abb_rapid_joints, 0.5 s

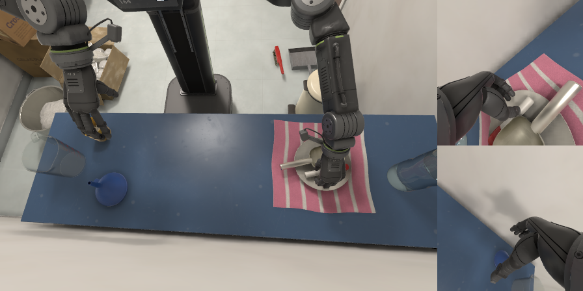R joints 128 13 -112 94 -90 68 -100, 544 20 337, 0 0 -100, 100 0 0, 81, tips 13 -10 103, 18 89 104, 3 90 105, -11 90 102, -24 88 86. L joints 83 58 -110 50 109 -36 -8, 599 533 57, -9 -1 -100, -99 -9 9, 20, tips 13 -23 104, 18 -56 105, 4 -55 105, -11 -51 102, -23 -52 92. Torso joints 719. Camera 751 306 750, -32 -11 -94, -5 99 -9
T_ROB_R: MoveAbsJ [127.9,13.4,-112.2,93.5,-90.5,68.0,-99.9], vmax, fine, tool0;
T_ROB_R: g_MoveTo 80.6;
T_ROB_R: Set_thumb [12.5,-10.3,103.3];
T_ROB_R: Set_index [17.8,89.0,104.3];
T_ROB_R: Set_middle [3.3,89.6,105.3];
T_ROB_R: Set_ring [-10.6,89.9,102.2];
T_ROB_R: Set_little [-23.7,87.8,85.8];
T_ROB_L: MoveAbsJ [83.1,58.4,-109.8,49.9,108.8,-36.3,-8.0], vmax, fine, tool0;
T_ROB_L: g_MoveTo 20.0;
T_ROB_L: Set_thumb [12.7,-22.8,104.3];
T_ROB_L: Set_index [17.7,-56.4,105.1];
T_ROB_L: Set_middle [3.8,-54.5,105.0];
T_ROB_L: Set_ring [-10.8,-51.2,102.1];
T_ROB_L: Set_little [-23.5,-52.0,91.8];
Set_torso [718.5];

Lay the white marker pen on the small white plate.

T_ROB_L: MoveAbsJ [86.8,60.2,-110.5,52.9,106.2,-38.8,-5.6], vmax, fine, tool0;
T_ROB_L: g_MoveTo 24.9;
T_ROB_L: Set_thumb [12.8,-20.3,104.3];
T_ROB_L: Set_index [17.7,-58.4,105.1];
T_ROB_L: Set_middle [3.8,-58.2,105.0];
T_ROB_L: Set_ring [-10.8,-58.2,102.1];
T_ROB_L: Set_little [-23.5,-60.0,91.8];
